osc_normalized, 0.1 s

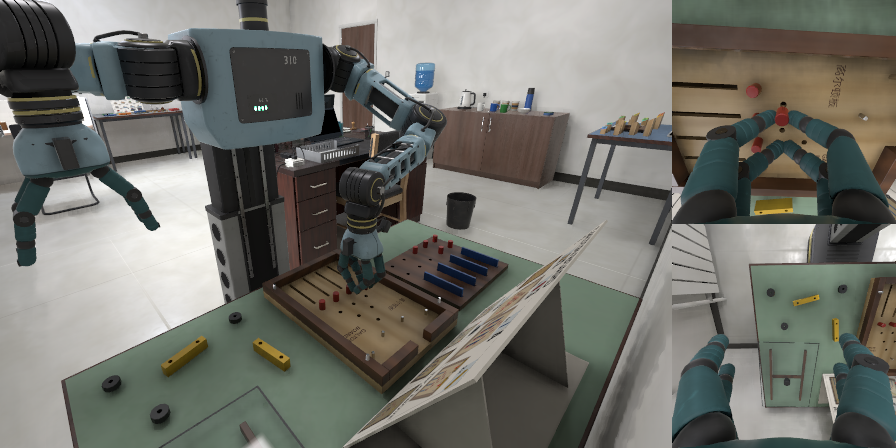R 289 -410 1079, 0 0 -100, 0 100 0, 112, tips 19 -66 131, 19 66 131, -19 66 131, -19 -66 131. L 373 4 841, 0 0 -100, 100 4 0, 8, tips 18 10 130, 19 -14 131, -19 -5 129, -19 6 129. Base. Camera 786 -434 1256, -68 61 -41, 67 74 -2

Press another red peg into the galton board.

[0.000, 0.000, 0.000, 0.000, 0.000, 0.000, -1.00, 0.000, 0.000, 0.000, 0.000, 0.000, 0.000, 0.000, 0.000, 0.000, 0.000, 0.000, 0.000, 0.002, -0.002, -0.015, 0.004, 0.010, 0.000, 1.00, 0.000, 0.000, 0.000, 0.000, 0.000, 0.000, 0.000, 0.000, 0.000, 0.000, 0.000, 0.000, 0.000, 0.000, 0.000]
